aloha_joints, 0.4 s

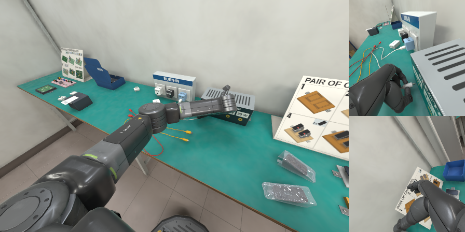R joints 101 62 -52 121 -133 90 -35, 539 -291 431, 86 45 -24, 41 -89 -19, 96, tips 15 -12 123, 21 106 124, 4 106 125, -13 107 122, -28 104 102. L joints 83 12 -82 65 35 -106 147, 655 154 31, 42 2 -91, 4 -100 0, 1, tips 18 -35 106, 19 -56 108, 6 -45 63, -10 -43 56, -22 -41 51. Torso joints 214. Base. Head 28 37. Camera 130 40 506, 63 38 -68, 47 -88 -6
[1.445, 0.214, -1.423, 1.134, 0.605, -1.851, 2.563, 0.01, 0.018, -0.035, 0.106, 0.019, -0.056, 0.108, 0.006, -0.045, 0.063, -0.010, -0.043, 0.056, -0.022, -0.041, 0.051, 1.758, 1.085, -0.912, 2.118, -2.321, 1.578, -0.604, 1.00, 0.015, -0.012, 0.123, 0.021, 0.106, 0.124, 0.004, 0.106, 0.125, -0.013, 0.107, 0.122, -0.028, 0.104, 0.102, 0.214, 0.000, 0.000, 0.000, 0.495, 0.641]

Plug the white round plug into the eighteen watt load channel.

[1.451, 0.186, -1.421, 1.064, 0.598, -1.819, 2.540, 0.00, 0.018, -0.040, 0.103, 0.020, -0.050, 0.105, 0.006, -0.045, 0.063, -0.010, -0.043, 0.056, -0.021, -0.040, 0.052, 1.759, 1.084, -0.912, 2.119, -2.321, 1.578, -0.603, 1.00, 0.015, -0.012, 0.123, 0.021, 0.106, 0.124, 0.004, 0.106, 0.125, -0.013, 0.107, 0.122, -0.028, 0.104, 0.102, 0.214, 0.000, 0.000, 0.000, 0.494, 0.641]
